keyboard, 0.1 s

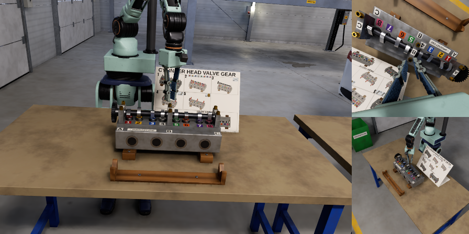R 4 362 1062, 0 100 0, -72 0 -69, 20. Base. Camera 1387, 3 39 92, 100 -7 0

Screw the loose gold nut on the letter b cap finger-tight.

> r22 z37
